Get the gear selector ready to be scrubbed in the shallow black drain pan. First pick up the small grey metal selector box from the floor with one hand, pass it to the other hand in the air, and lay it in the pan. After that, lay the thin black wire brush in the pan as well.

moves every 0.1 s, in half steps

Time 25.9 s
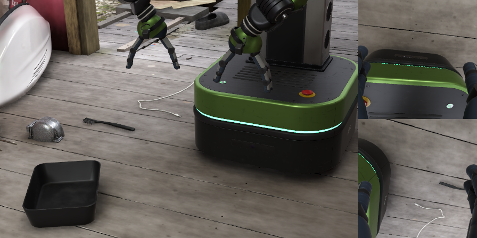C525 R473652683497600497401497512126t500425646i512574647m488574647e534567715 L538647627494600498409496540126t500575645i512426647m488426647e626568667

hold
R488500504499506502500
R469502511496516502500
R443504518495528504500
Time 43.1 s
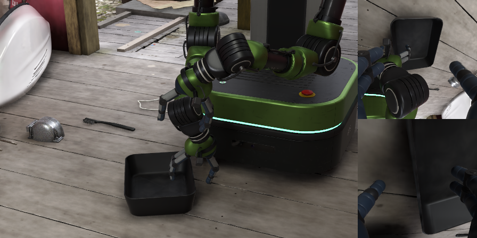C525 R501720625475596516403476494091t500445646i512554647m488553647e514639697 L496658590473594522404473496092t500555645i512446647m488446647e589632636

R500468500
R500442500499502502500
R499418502496506502500
R489404510495514504500
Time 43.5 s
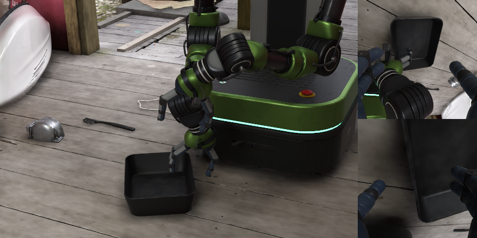C525 R501712625475596515403475495091t500445646i512554647m488553647e514639699 L496658590473594522404473496092t500555645i512446647m488446647e589632636

R469400525492522505500
R446412544491528506500
R422432562488534507500
R409454572488536507500
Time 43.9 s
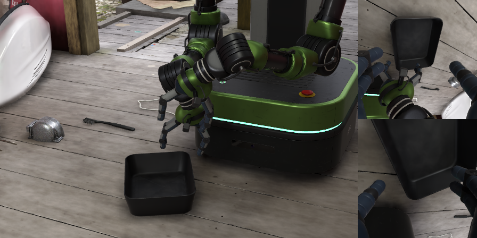C525 R493696632474596513404473511091t500445646i512554647m488554647e516639708 L496658590473594522404473496092t500555645i512446647m488446647e589632636

R401472579487538509500
R400486581486540510500
R399494583486542510500
R398498582486542510500
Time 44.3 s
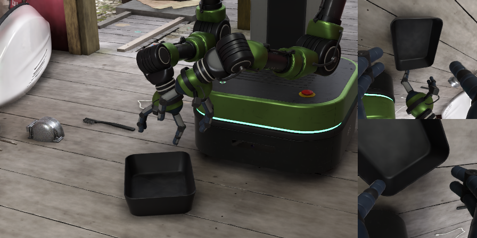C525 R476693645474596512411471536091t500445646i512554647m488554647e522639717 L496658590473594522404473496092t500555645i512446647m488446647e589632636

R398500582485544512500
R398500582485546512500
R398500582485546512500
R398500582485546512500
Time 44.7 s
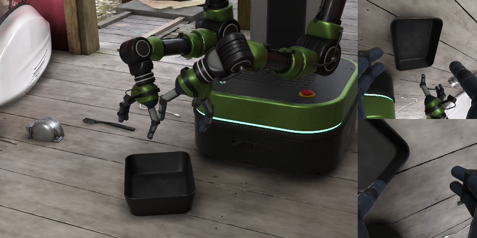C525 R458693659471595510426471561091t500445646i512554647m488554647e529638718 L496658590473594522404473496092t500555645i512446647m488446647e589632636

R398500582485546512500
R398500582484548514500
R398500582484548514500
R396500583485548512500
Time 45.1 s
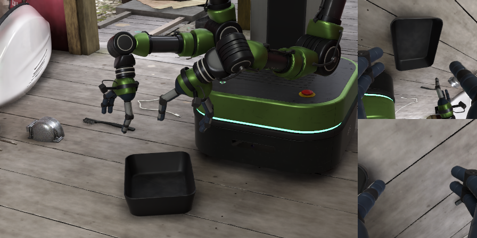C525 R441693674468594509448474581091t500445646i512554647m488554647e530638713 L496658590473594522404473496092t500555645i512446647m488446647e589632636

R396500583485548512500
R396500583485546512500
R398500582485546512500
R398500582485544512500
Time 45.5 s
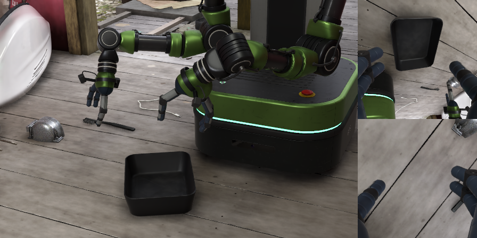C525 R423693688465593510474481595091t500445646i512554647m488554647e523639709 L496658590473594522404473496092t500555645i512446647m488446647e589632636

R398500582486544510500
R398498582486542510500
R398498582486542510500
R398498582486540510500
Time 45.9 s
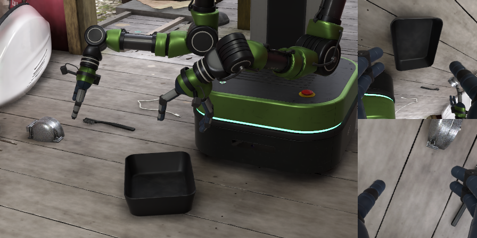C525 R405693702463592511500489599091t500445646i512554647m488554647e512639708 L496658590473594522404473496092t500555645i512446647m488446647e589632636

R398498582487538509500
R403498578487534509500
R407498574490530508500
R420498565491524506500
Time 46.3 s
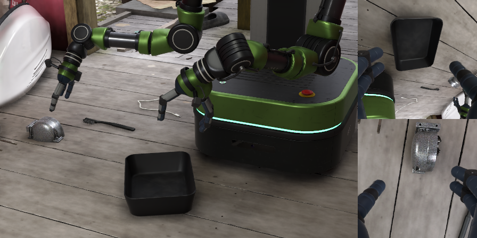C525 R390693714461591511519496598091t500445646i512554647m488554647e498638711 L496658590473594522404473496092t500555645i512446647m488446647e589632636

R433496552494520506500
R456496536495514504500
R476496518
hold
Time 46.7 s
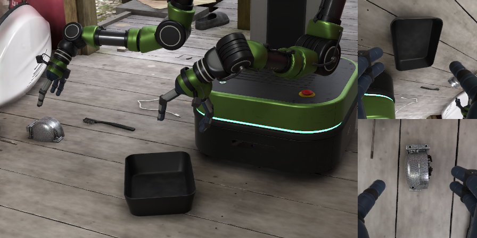C525 R378693723460591512531501595091t500445646i512554647m488554647e490635714 L496658590473594522404473496092t500555645i512446647m488446647e589632636

R499498502
hold
hold
R501518498
R499540497502502501500
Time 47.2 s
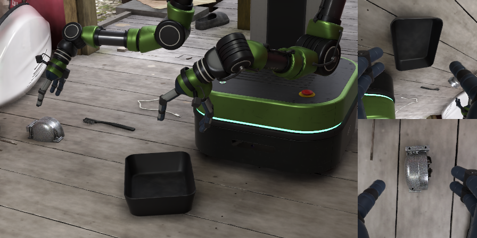C525 R378693724460591512531501595091t500445646i512554647m488554647e490635714 L496658590473594522404473496092t500555645i512446647m488446647e589632636

R498566496
R495580497502504501500
R496590500
R496590500
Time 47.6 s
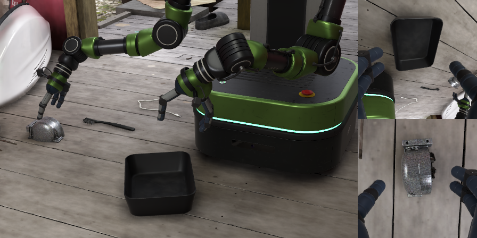C525 R377707723460591514533500595091t500445646i512554647m488554647e487635714 L496658590473594522404473496092t500555645i512446647m488446647e589632636

R497582501502502501500
R496572500
R497558501
R497546501
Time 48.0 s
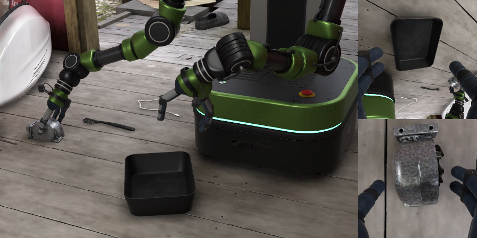C525 R377721723460590515533499594091t500445646i512554647m488554647e481632715 L496658590473594522404473496092t500555645i512446647m488446647e589632636

R500534500
R499524502
hold
hold
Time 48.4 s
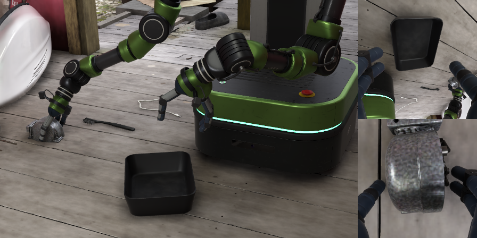C525 R376726723460590515533499594091t500445646i512554647m488554647e477630716 L496658590473594522404473496092t500555645i512446647m488446647e589632636

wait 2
Rt500504500i500495500m500495500
hold
Rt500504500i500495500m500495500
Rt500504500i500495500m500495500
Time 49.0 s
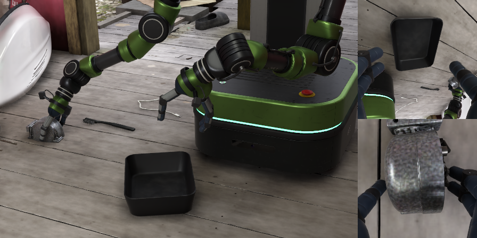C525 R376726723460590515533499594084t500449646i512549647m488549647e477630716 L496658590473594522404473496092t500555645i512446647m488446647e589632636

Rt500504500i500495500m500495500
Rt500504500i500495500m500495500
Rt500504500i500495500m500495500
Rt500505500i500495500m500495500
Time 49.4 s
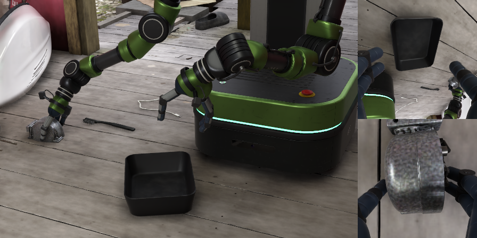C525 R376726723460590515533499594074t500453646i512544647m488544647e477630716 L496658590473594522404473496092t500555645i512446647m488446647e589632636

Ri500495500m500495500
Rt500500499i500501500m500495500
Rt500499500i500501500m500495500
R500498500m500495500
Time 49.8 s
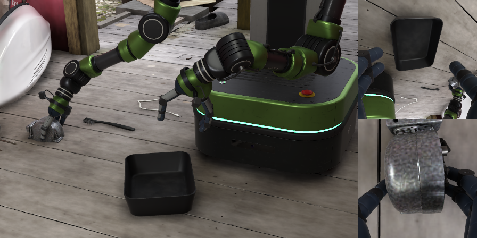C525 R376726723460590515533499594070t500455645i512544647m488538647e477630716 L496658590473594522404473496092t500555645i512446647m488446647e589632636

Rm500495500
Rm500495500
Rm500495500
Rt500504500i500497500m500497500
Rt500514498i500489499m500490498
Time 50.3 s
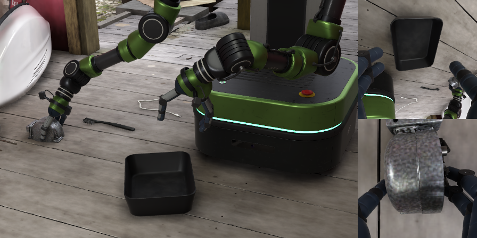C525 R376726723460590515533499594068t500454646i512544647m488534647e476630716 L496658590473594522404473496092t500555645i512446647m488446647e589632636

Rt500524496i500482498m500483496
R500490500t500526495i500480497m500481495
R500480500t500525494i500475495m500482496 L500500504
R498462499500498500500i500473495m500486497 L499502509
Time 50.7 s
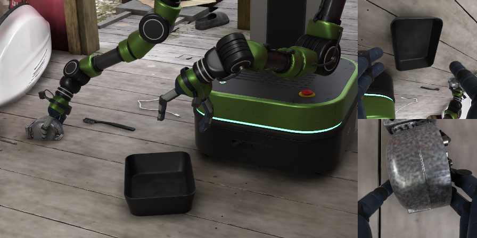C525 R377726723460591515533499594051t500463645i512540646m488522644e477631716 L496658590473594522404473496092t500555645i512446647m488446647e589632636

R495446497499496502500t500525494m500488498 L498502511
R494428491501490503500 L498502511
R496412481501482503500m500491498 L498504511
R502402463502474504500 L499504513
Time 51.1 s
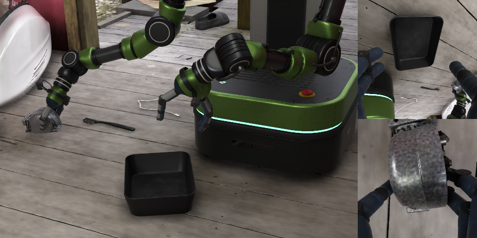C525 R376717722459590513530500595049t500464645i512539646m488520645e482633715 L495658592473594522404473497092t500555645i512446647m488446647e590633637

R518402443502466504500 L497504515
R535416423504462505500 L496504517
R552432408504458505500 L496504517
R564450401504456505500 L496504517
